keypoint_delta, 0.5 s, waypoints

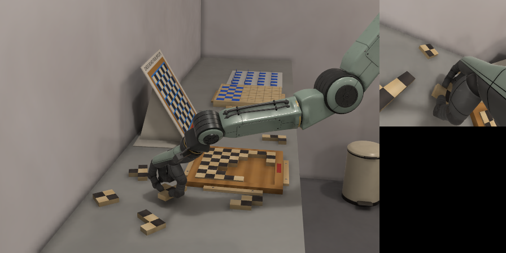R -65 628 1175, -3 100 2, -74 -3 67, 12, tips 22 34 129, 24 77 131, 8 53 77, -13 50 69. Base. Camera 660, 0 34 94, 100 0 0

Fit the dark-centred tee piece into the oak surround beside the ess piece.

R518487515491500508509501492t502515493i502486493m500500500r500501498 B500500500
